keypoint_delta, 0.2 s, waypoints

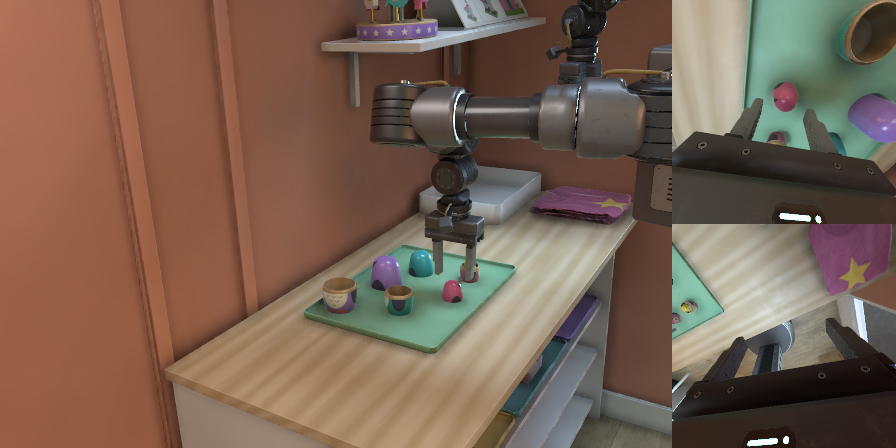R 553 311 1564, 0 100 0, 73 0 68, 110. L 214 567 1265, 0 100 0, -83 0 56, 58. Camera 633, -2 34 94, 100 5 0

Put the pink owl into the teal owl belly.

R500500500 L499512499503499498496499503
